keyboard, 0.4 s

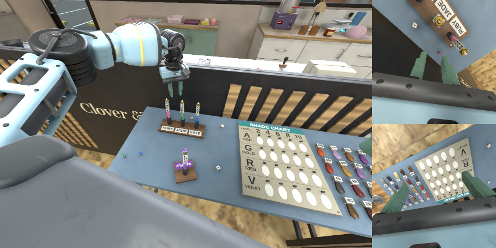R 383 206 115, 1 100 0, -92 0 38, 110. L -47 367 532, 1 100 0, -94 0 -35, 31. Base. Head 22 47. Camera 1386, 0 73 68, 100 0 0

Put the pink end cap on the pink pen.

L> a40 f72 w29 q15
